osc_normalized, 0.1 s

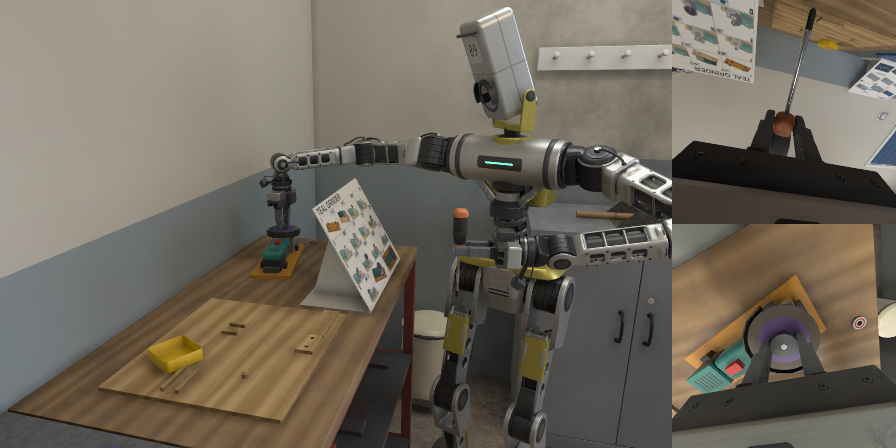R 215 -691 101, 0 0 -100, -97 -23 0, 35. L 409 46 216, 50 -87 0, 87 50 -1, 26. Base. Camera 1433 539 584, -74 -61 -27, -63 77 -1

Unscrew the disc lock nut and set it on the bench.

[0.000, 0.000, 0.000, 0.000, 0.000, 0.347, 0.54, 0.000, 0.000, 0.000, 0.000, 0.000, 0.000, 0.98, 0.000, 0.000, 0.000]
